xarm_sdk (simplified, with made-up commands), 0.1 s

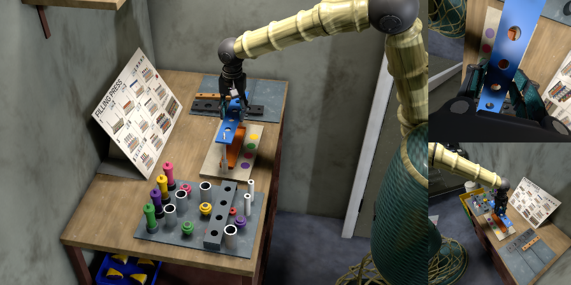R 682 -213 182, -1 1 -100, 100 -1 -1, 52. Camera 405 997 1140, 21 -72 -66, -97 -25 -3
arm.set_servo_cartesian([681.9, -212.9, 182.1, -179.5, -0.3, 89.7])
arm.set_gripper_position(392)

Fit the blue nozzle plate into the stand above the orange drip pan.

arm.set_servo_cartesian([682.1, -213.1, 171.9, -179.5, -0.3, 89.7])
arm.set_gripper_position(348)
